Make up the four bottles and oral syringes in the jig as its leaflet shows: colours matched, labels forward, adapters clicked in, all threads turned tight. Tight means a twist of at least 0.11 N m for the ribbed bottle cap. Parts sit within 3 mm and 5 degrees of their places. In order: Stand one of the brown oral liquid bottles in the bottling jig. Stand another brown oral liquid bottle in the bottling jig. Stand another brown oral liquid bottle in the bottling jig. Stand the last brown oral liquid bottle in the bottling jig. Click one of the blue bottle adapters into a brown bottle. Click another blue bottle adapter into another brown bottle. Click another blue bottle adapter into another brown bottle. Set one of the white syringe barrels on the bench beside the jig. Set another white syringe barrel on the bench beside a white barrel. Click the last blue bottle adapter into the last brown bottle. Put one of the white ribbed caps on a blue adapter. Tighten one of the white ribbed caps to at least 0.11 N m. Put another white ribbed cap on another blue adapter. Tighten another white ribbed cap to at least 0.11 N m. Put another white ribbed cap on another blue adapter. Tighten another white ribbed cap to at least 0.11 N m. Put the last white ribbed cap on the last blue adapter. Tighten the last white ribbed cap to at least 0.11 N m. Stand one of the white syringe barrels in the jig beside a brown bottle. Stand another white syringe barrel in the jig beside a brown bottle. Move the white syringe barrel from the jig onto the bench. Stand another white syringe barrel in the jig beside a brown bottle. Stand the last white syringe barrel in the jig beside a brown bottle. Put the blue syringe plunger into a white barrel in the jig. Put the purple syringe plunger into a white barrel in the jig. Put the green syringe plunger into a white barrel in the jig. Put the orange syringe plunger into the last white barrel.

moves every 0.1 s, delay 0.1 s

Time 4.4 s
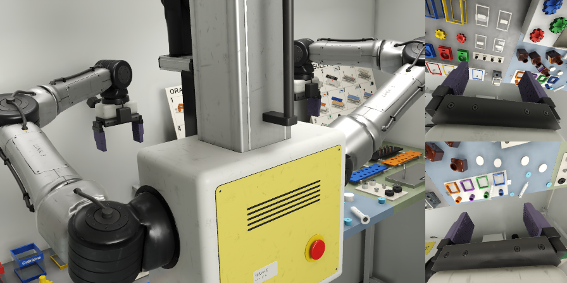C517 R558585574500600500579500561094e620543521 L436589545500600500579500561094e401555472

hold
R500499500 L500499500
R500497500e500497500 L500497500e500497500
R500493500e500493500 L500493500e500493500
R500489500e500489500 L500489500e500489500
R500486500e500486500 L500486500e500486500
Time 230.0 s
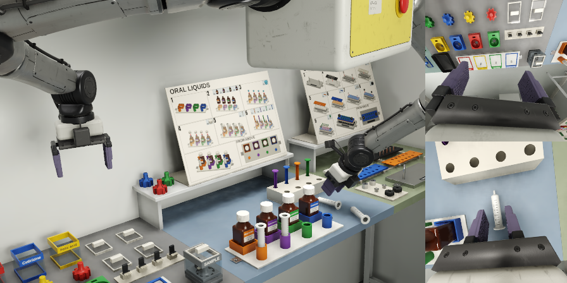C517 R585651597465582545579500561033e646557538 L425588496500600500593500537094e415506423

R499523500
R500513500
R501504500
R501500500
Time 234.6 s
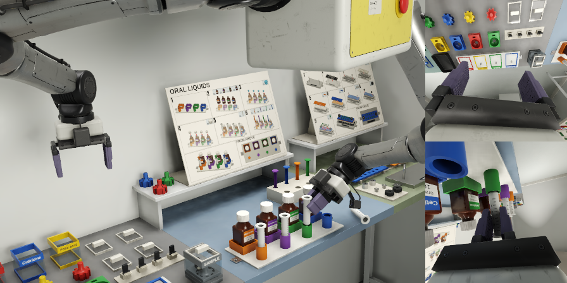C517 R558642546428563471538501408016e625573497 L425588496500600500593500537094e415506423

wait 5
R501500501
hold
hold
R500506501
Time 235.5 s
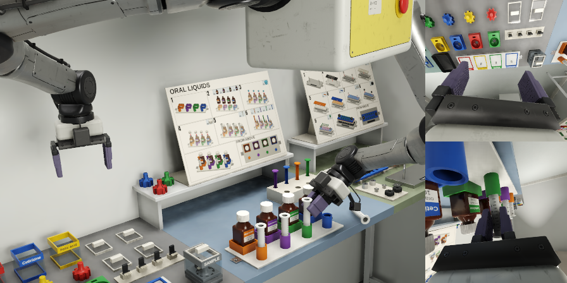C517 R558642546428563471538501408016e624573497 L425588496500600500593500537094e415506423

R500511501
R500511501
R501509501
hold
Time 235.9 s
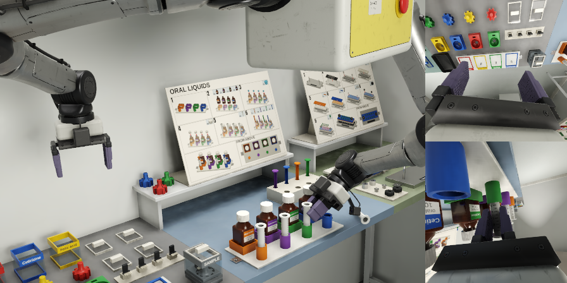C517 R558647546428563470538501408016e623574498 L425588496500600500593500537094e415506423

hold
hold
R500500501501500500521
hold
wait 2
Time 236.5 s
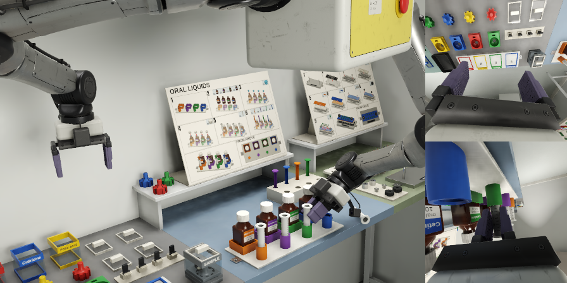C517 R558647546428563471538501408017e623574498 L425588496500600500593500537094e415506423

hold
hold
hold
hold
R500484500
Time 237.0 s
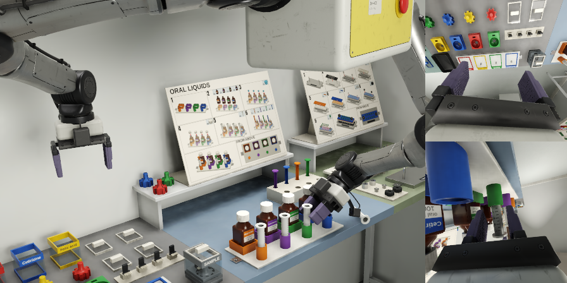C517 R558647547428563471538502408037e623574498 L425588496500600500593500537094e415506423

R502469500500498498496
R514472504505489488500
R526484510511478479500
R536498517518471473500
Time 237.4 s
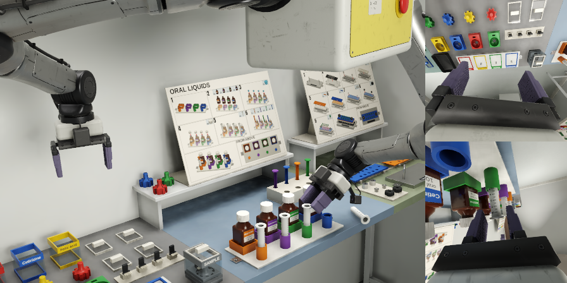C517 R562637548439572468549502413034e632570502 L425588496500600500593500537094e415506423

R542508520523468471500
R544512522527467473500
R544511524530466476500
R543510526533466481500
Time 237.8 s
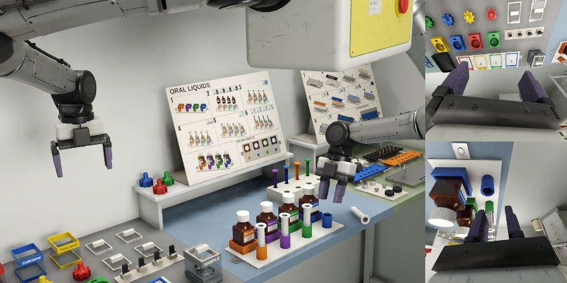C517 R579640557487597482584502446033e642564515 L425588496500600500593500537094e415506423

R541509527536466485500
R539508527537467490500
R535508526537468494500
R527511520531473498500
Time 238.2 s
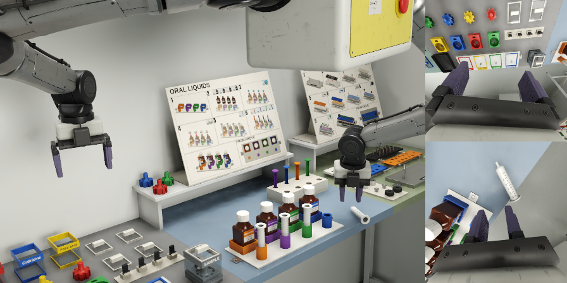C517 R596644569501594533600501494033e651556512 L425588496500600500593500537094e415506423

R516513511522481500500
R507509505512490501500
R502504501
hold
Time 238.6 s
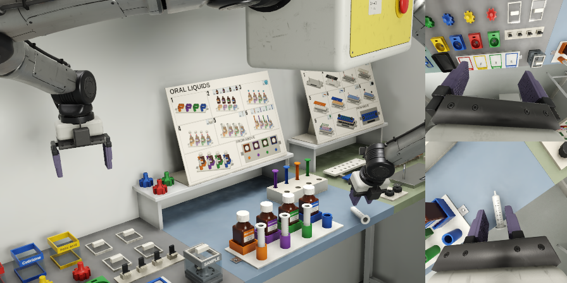C517 R601648574490582556598500519033e650556505 L425588496500600500593500537094e415506423

hold
R500500500500500500500
hold
R500506500
R500516499
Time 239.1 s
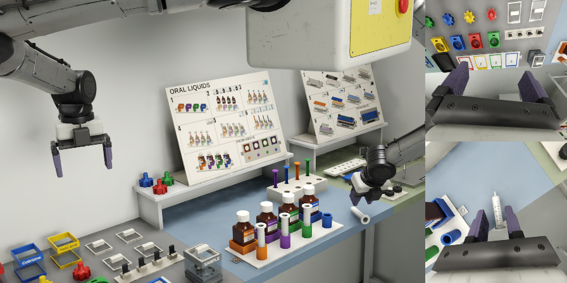C517 R602648574490582557598500518033e649557505 L425588496500600500593500537094e415506423

R499523499
R499524499
R500518499
R500509500
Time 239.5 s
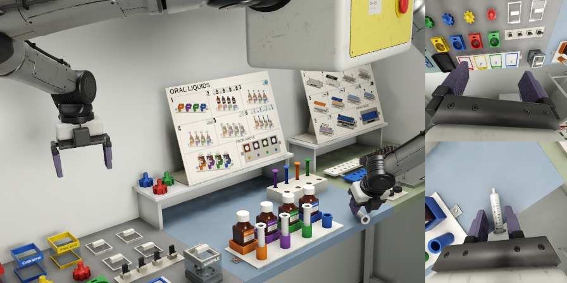C517 R601658574489582557598500518033e643562504 L425588496500600500593500537094e415506423

hold
hold
R500500499500500500467
hold
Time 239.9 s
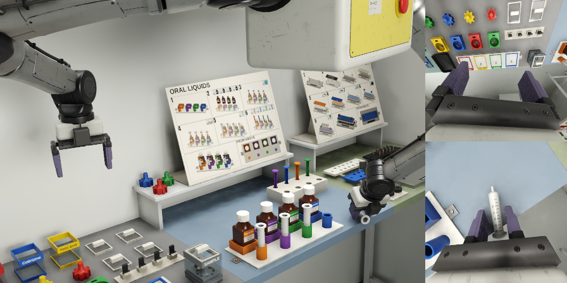C517 R601659574490582557598500518033e643562504 L425588496500600500593500537094e415506423

hold
hold
hold
hold
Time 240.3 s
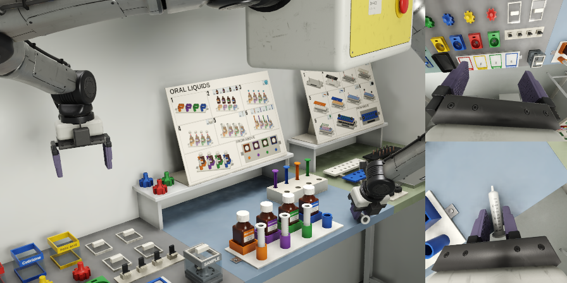C517 R601659574490582557598500518018e643562504 L425588496500600500593500537094e415506423

hold
hold
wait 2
R498489500493504500500
R495480498485509499500e525482534
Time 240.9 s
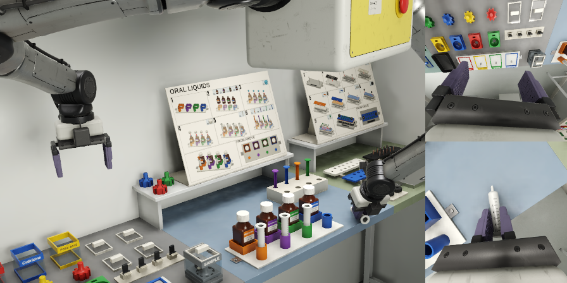C517 R601659573490582556598500517017e645561506 L425588496500600500593500537094e415506423

R491478495476513499500
R485482490469516500500
R480484487465517501500
R479483487465517503500
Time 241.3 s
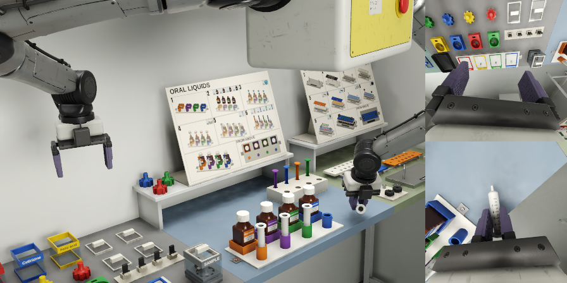C517 R598651571499596530600501500017e650556520 L425588496500600500593500537094e415506423

R478482488465517506500
R477481488466518508500
R476480489467518510500
R476480489467518513500
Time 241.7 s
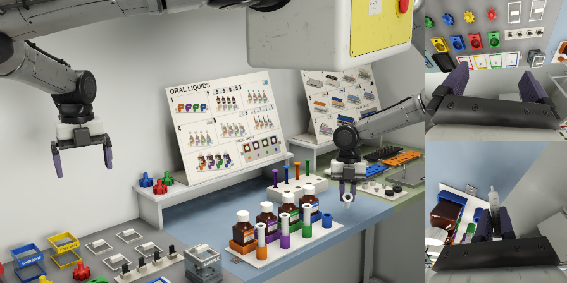C517 R587642565492596475596500470017e647556536 L425588496500600500593500537094e415506423

R476480491469518515500
R476482492471517516500
R479491493474515516500
R485501495480513515500
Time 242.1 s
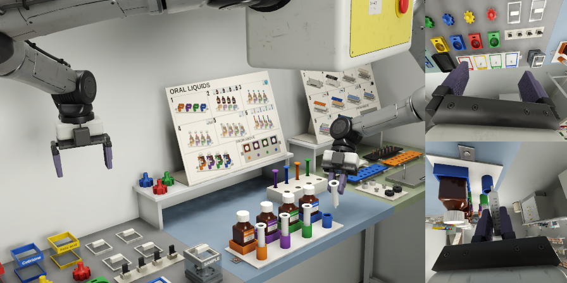C517 R578635561463572441585500447017e642561536 L425588496500600500593500537094e415506423

R492503498489508509500
hold
R500500500
hold
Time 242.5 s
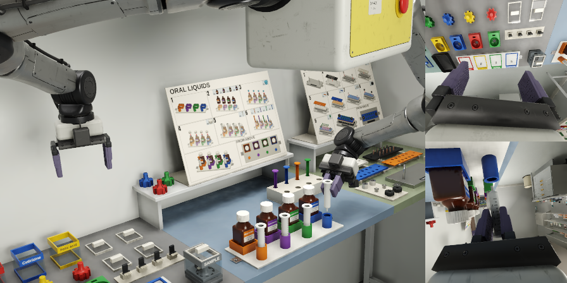C517 R575635560450559436579501439017e639564535 L425588496500600500593500537094e415506423

hold
hold
R500501500
hold
hold
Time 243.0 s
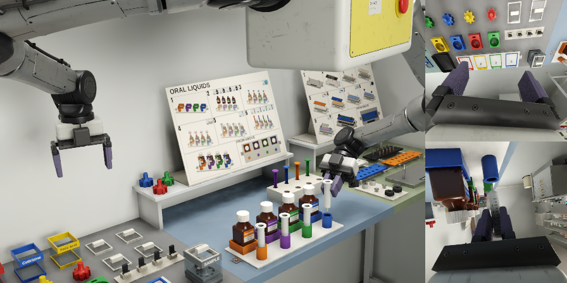C517 R575636560451559436579500439017e639564535 L425588496500600500593500537094e415506423

hold
R500503499
R500507499500500499500
R500510500
R500511501
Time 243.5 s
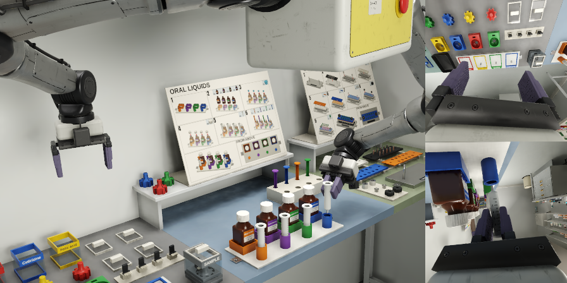C517 R575637560451559436579500439017e638565535 L425588496500600500593500537094e415506423

R500512500501500500500
R500510500
R500506500
hold
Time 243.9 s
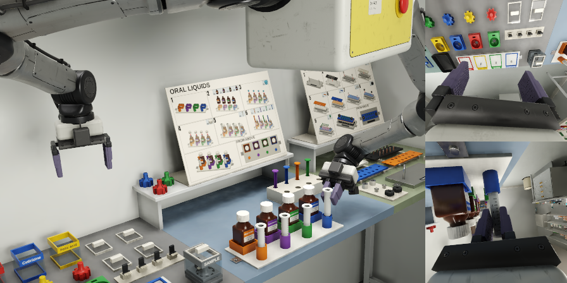C517 R575642560451559436579500439017e635566535 L425588496500600500593500537094e415506423

hold
hold
R501507501
R501513500
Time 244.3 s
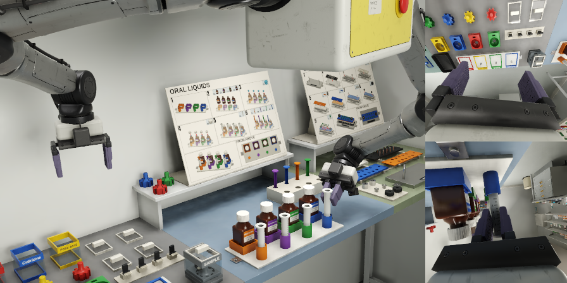C517 R575642560451559436579500439017e635567535 L425588496500600500593500537094e415506423

R500513500
R500508500
R500504501
hold
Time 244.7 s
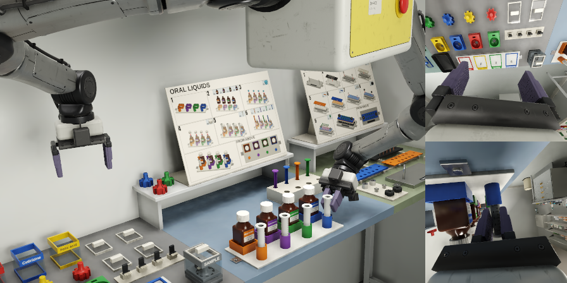C517 R575647560451559436579500439017e632568536 L425588496500600500593500537094e415506423

hold
hold
hold
R500500500500500500520
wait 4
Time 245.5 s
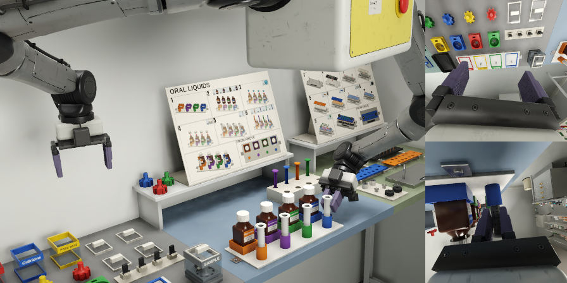C517 R575647560451559436579500439025e632568536 L425588496500600500593500537094e415506423

hold
hold
hold
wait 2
R500484500
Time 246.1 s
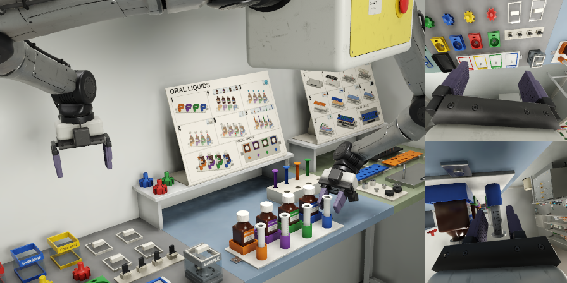C517 R575647560451559436579500439037e632568536 L425588496500600500593500537094e415506423

R500466500
R501453502500499499500
R499451507502496499500
R495462524508486495500
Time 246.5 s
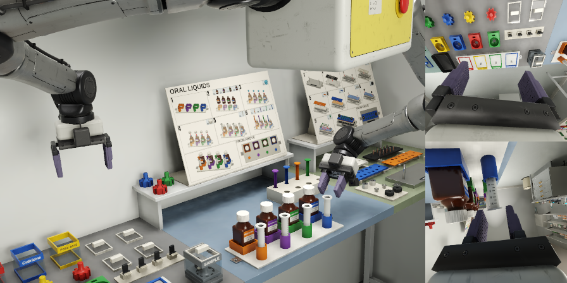C517 R575630561453561436581500441037e642561536 L425588496500600500593500537094e415506423

R491478541515476491500e491491548
R486491554520470491500
R486499556522467493500
R487502558523467495500
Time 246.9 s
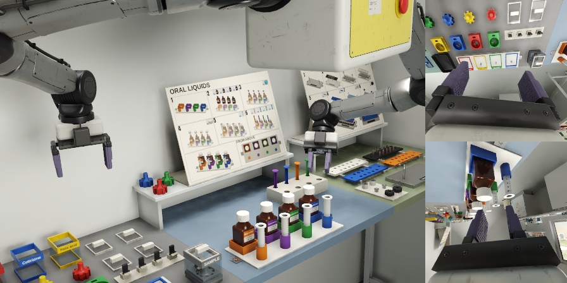C517 R570624578482579441596501472037e637559552 L425588496500600500593500537094e415506423

R486502560524467497500
R485502560524467500500
R484501560524467503500
R483501559523467507500
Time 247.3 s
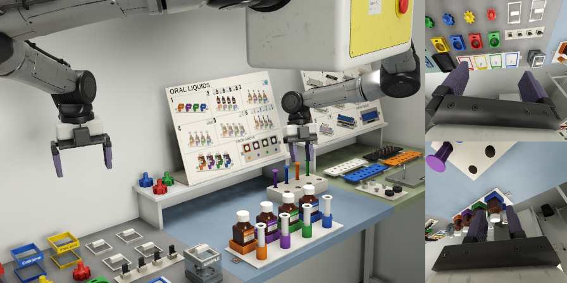C517 R562625606507596474596500528037e622555573 L425588496500600500593500537094e415506423

R483502556521469509500
R486509542516477508500
R491516525510486505500
R496514509505493503500
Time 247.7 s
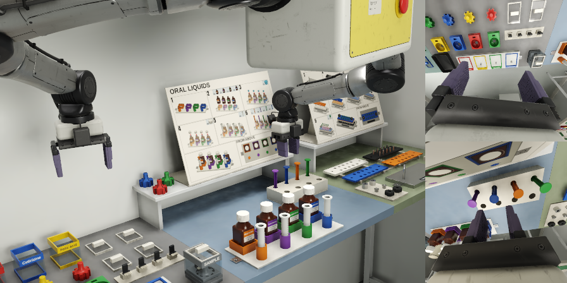C517 R556629625501600499580500560037e615555577 L425588496500600500593500537094e415506423

hold
hold
R500500500
R499502500
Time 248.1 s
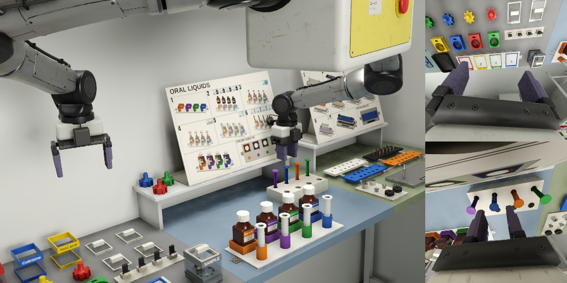C517 R556630625500600500579500561037e615555577 L425588496500600500593500537094e415506423

R498510498
R498518497
R498522497
R499520498
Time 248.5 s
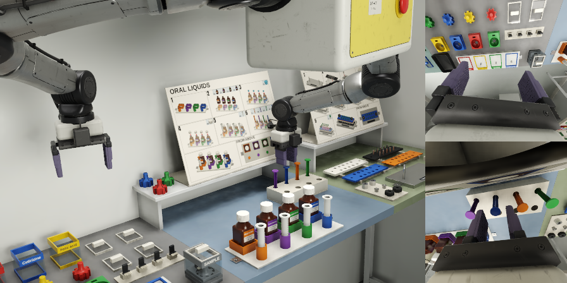C517 R555636624500600500579500561037e612558575 L425588496500600500593500537094e415506423

R500513499
hold
hold
R500499501500500500463
hold
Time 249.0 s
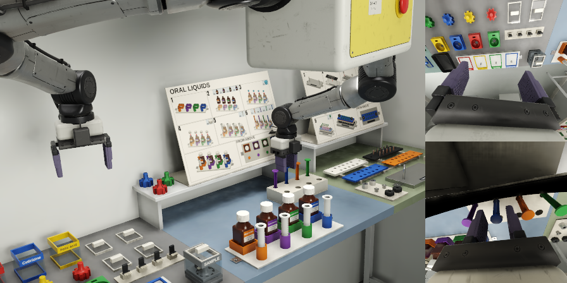C517 R555640624500600500579500561037e610559575 L425588496500600500593500537094e415506423

hold
hold
hold
hold
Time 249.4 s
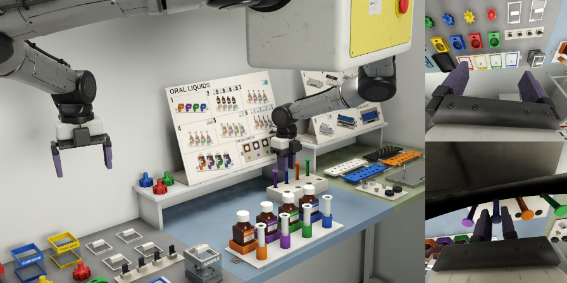C517 R555640624500600500579500561019e610559575 L425588496500600500593500537094e415506423

hold
hold
R500487500
R500473499
R502464498
